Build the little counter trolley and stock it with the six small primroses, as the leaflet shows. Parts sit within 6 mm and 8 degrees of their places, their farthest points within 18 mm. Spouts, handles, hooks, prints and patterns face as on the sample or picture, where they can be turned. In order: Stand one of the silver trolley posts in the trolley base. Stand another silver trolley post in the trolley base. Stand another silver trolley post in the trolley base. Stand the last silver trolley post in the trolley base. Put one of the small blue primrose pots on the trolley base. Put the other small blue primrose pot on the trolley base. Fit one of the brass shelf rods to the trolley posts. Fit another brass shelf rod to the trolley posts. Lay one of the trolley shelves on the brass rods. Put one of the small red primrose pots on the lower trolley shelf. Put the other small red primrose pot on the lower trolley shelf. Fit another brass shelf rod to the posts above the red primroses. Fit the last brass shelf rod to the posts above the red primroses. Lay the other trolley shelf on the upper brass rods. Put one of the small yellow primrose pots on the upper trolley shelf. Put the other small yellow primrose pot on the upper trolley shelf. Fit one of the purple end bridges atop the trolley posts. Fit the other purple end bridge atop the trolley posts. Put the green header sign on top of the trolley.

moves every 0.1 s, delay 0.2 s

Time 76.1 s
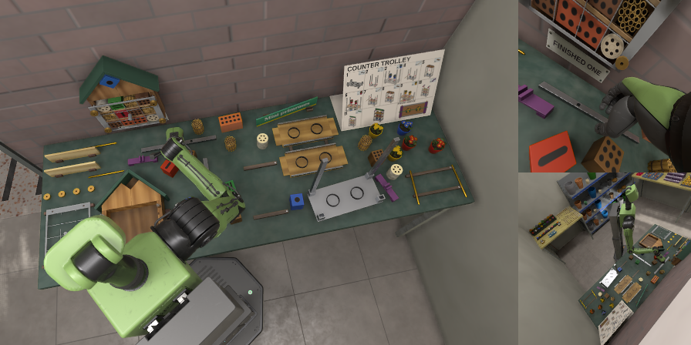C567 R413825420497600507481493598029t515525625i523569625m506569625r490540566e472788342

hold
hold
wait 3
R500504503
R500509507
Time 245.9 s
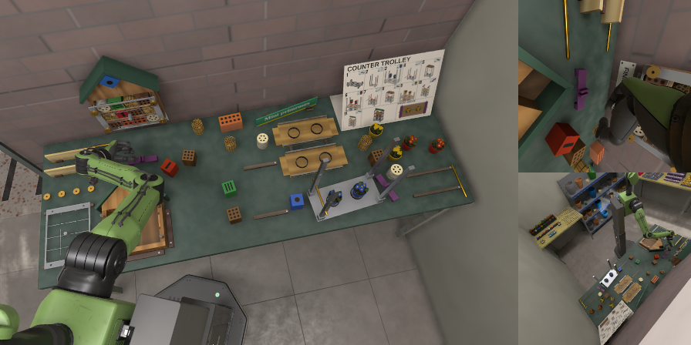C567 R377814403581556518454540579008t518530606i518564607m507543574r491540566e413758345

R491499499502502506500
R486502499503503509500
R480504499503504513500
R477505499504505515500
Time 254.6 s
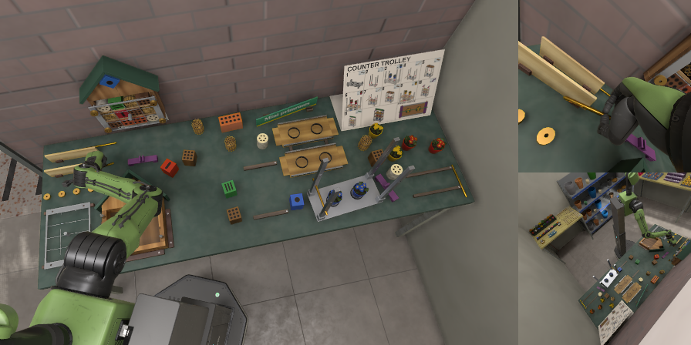C567 R336826394500600509472491596000t518537606i519554608m507543571r490535564e411764338

R482486490506482500500
R482486489507482500500
R484487487507482500500
R486488487507482500500
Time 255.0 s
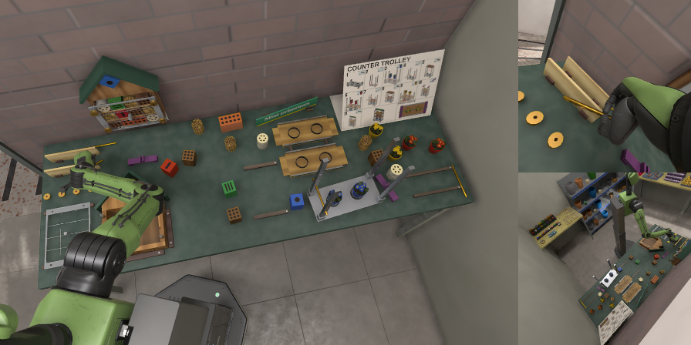C567 R328820391496598517449483585000t518537606i519554608m507543571r490535564e412764338

R487489486507483500500
R488489485508483500500
R489490484508483500500
R490490484509483500500
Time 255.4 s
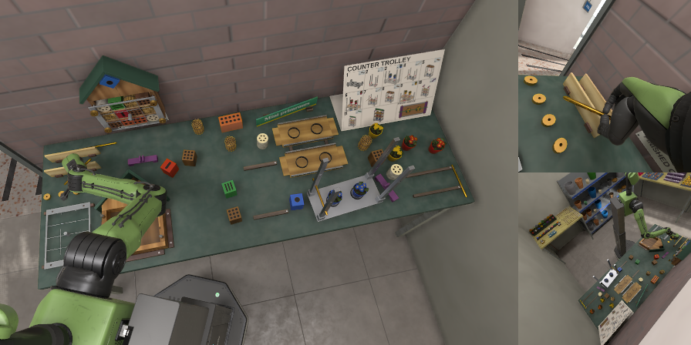C567 R322815386491596526429475566000t518537606i519554608m507543571r490535564e415764338

R491491483509483500500
R493492483509484500500
R494492482510484500500
R495492481510484500500
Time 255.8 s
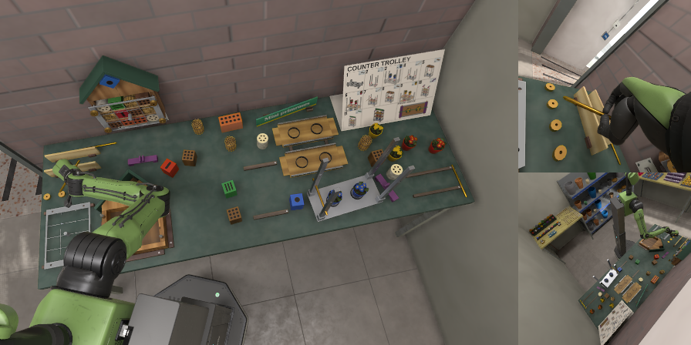C567 R317811380484592536415468543000t518536606i519554608m507543571r490535564e418764337

R496493480510484500500
R497493480511484500500
R499493479511485500500
R500494479511485501500
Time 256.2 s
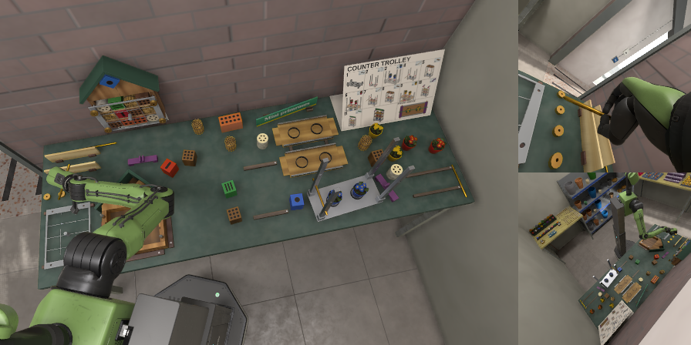C567 R314807373475586545408464516000t518536606i519554608m507543571r490535564e422764336

R502495479511485501500
R502495478512485501500
R504495477512485501500
R505495477512486501500
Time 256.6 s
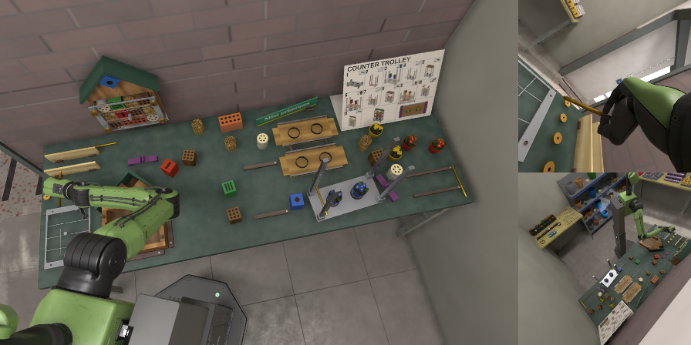C567 R314804364463577552408464489000t518536606i519554608m507543571r490535564e427764334

R506495476513486502500
R508496476513486502500
R510496475513486503500
R511496475513487503500
